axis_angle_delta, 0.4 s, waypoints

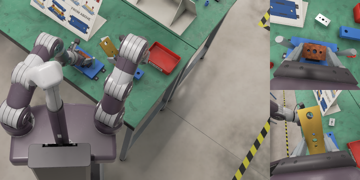R 406 -229 275, 46 46 -76, 71 -70 0, 56. L 523 -76 74, 51 -42 -75, -64 -77 0, 76. Base. Camera -513 -107 1802, 43 -12 -89, -6 -99 11

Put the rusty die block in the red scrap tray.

right position: -0.2 0.0 0.2; rotation: 0.42 -0.90 -0.13 0.2; gripper: 4.6
left position: -3.9 3.3 5.7; rotation: -0.65 -0.76 0.04 0.2; gripper: 6.6
base: 0.0 0.0 0.0
